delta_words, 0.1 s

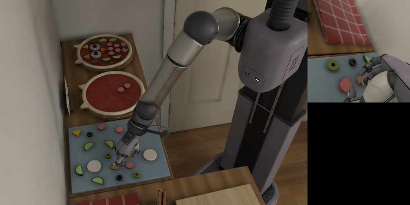R -76 949 647, 0 100 0, -73 1 -68, 19, tips 14 17 91, 14 61 92, 5 36 62, -8 34 56. Base. Camera 987, 1 72 69, 100 -1 0

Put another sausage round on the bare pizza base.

R down 7 tipaway 0t500500500i500500500m500500499r500500500 B500500500
